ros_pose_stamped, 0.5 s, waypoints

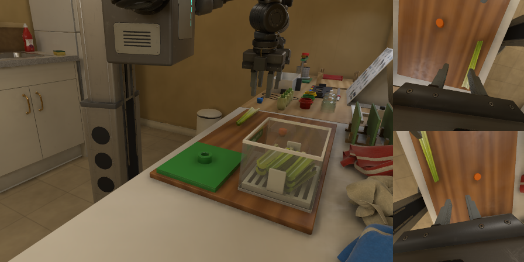R 371 -33 152, 4 13 -99, 94 -33 0, 33. L 408 107 152, -4 -13 -99, -95 31 0, 46. Base. Camera 290 -833 318, -13 93 -35, 99 15 3
right_pose: {position: {x: 0.3715, y: -0.0331, z: 0.1520}, orientation: {x: -0.813, y: -0.578, z: -0.057, w: 0.041}}
right_gripper: {position: 0.0330}
left_pose: {position: {x: 0.4076, y: 0.1068, z: 0.1521}, orientation: {x: 0.586, y: -0.807, z: 0.042, w: 0.055}}
left_gripper: {position: 0.0459}
base: {forward: 0.0000, left: 0.0000, turn_left: 0.000}

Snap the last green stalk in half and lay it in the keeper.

right_pose: {position: {x: 0.3320, y: 0.0498, z: 0.1071}, orientation: {x: -0.813, y: -0.578, z: -0.056, w: 0.041}}
left_pose: {position: {x: 0.3853, y: 0.2070, z: 0.1068}, orientation: {x: 0.578, y: -0.813, z: 0.039, w: 0.056}}
